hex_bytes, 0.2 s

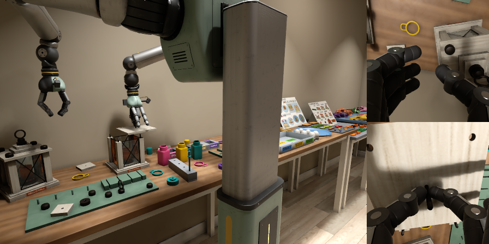R -258 203 1080, 6 99 -8, 62 -10 -78, 0, tips 0 -10 144, 23 86 142, 0 8 146, -23 79 145. L -536 106 853, 0 100 0, -77 0 -64, 18, tips 0 19 145, 23 -17 146, 0 -17 147, -23 -17 147. Base. Camera 426, 0 18 98, 100 2 0

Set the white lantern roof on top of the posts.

6E77F581E8097E481AFFF800800800800800800800800800800800800800800800800800800DBB800800800800800800800800800800800800800800800
